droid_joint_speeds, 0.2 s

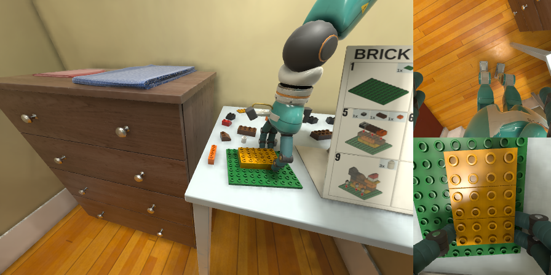R joints -49 126 17 134 -111 37 -65, 240 -377 26, 1 -1 -100, 64 -77 2, 57, tips 0 -35 144, 12 39 146, -12 39 146. L joints 109 60 -49 113 -61 111 -4, 346 133 389, 0 0 -100, 0 -100 0, 126, tips 0 75 145, 12 -74 147, -12 -74 147. Torso joints 466. Base. Head -46 32. Camera 168 -63 256, 59 -61 -53, -72 -70 0

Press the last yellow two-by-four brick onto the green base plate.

[0.13, -0.02, -0.09, 0.04, 0.08, 0.03, -0.06, 0.67, 0.000, 0.000, 0.000, 0.000, 0.000, 0.000, 0.000, 0.000, 0.000, -0.02, 0.00, -0.01, 0.01, -0.01, -0.01, 0.00, 0.00, 0.000, 0.000, 0.000, 0.000, 0.000, 0.000, 0.000, 0.000, 0.000, 0.004, 0.000, 0.000, 0.00, 0.00, 0.00]
